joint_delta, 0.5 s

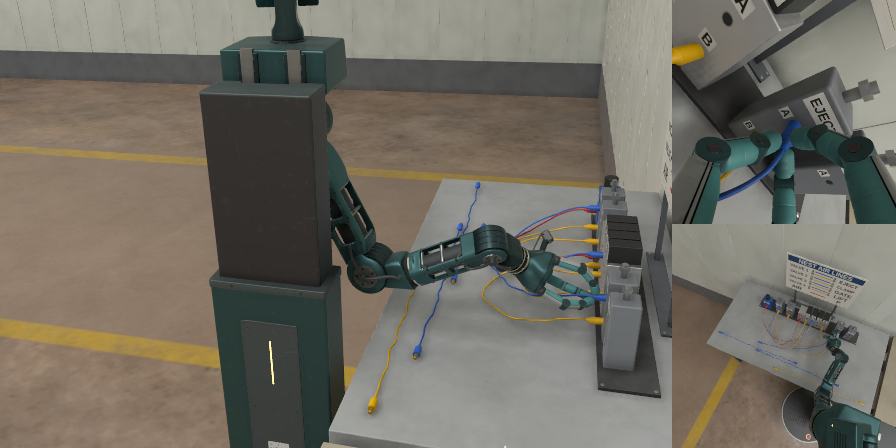R joints 95 19 98 38 -79 40, 104 -590 101, 0 -92 -40, -87 -20 46, 8, tips 0 -11 151, 13 8 152, -8 5 151. Torso joints 663. Base. Camera -1319 -497 874, 87 27 -40, 28 -96 -4

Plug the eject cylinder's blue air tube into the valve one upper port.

R503473578498456529523t500487501i508504501m487508502 B500500500
